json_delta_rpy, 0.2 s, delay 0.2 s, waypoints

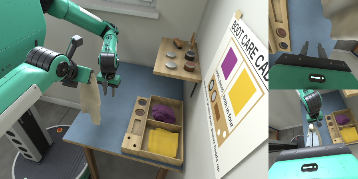R 415 -28 362, 3 71 -70, 100 -3 1, 2. L 434 139 135, 0 0 -100, -100 -1 0, 34. Base. Camera 671 -447 731, -13 74 -66, 97 23 7

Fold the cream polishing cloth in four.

{"right": {"position": {"x": 1.5, "y": 0.4, "z": 29.9}, "rotation": {"roll": 3.6, "pitch": 0.0, "yaw": 1.5}, "grip": 0.00}, "left": {"position": {"x": 0.1, "y": 0.2, "z": -0.2}, "rotation": {"roll": -0.4, "pitch": -0.3, "yaw": 0.0}}}
